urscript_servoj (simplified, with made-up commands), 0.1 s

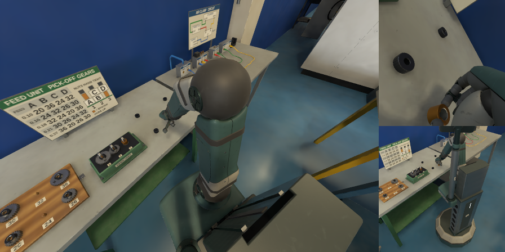R joints 4 6 137 -3 -25, 494 -28 868, 8 -26 -96, 96 28 0, 12, tips 18 28 106, 17 65 108, 7 44 65. Torso joints 516. Base. Camera 5 133 1462, 53 -33 -78, -53 -85 0
servoj([0.0619, 0.0994, 2.3998, -0.0531, -0.4417])
rq_move(223)
set_thumb([0.018, 0.028, 0.106])
set_index([0.017, 0.065, 0.108])
set_middle([0.007, 0.044, 0.065])
set_torso([0.516])
set_base([0.000, 0.000, 0.0000])

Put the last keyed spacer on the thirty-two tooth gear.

servoj([0.0247, 0.0195, 2.3576, 0.0693, -0.4412])
rq_move(255)
set_thumb([0.017, 0.029, 0.105])
set_index([0.018, 0.061, 0.106])
set_base([0.000, 0.000, 0.0004])
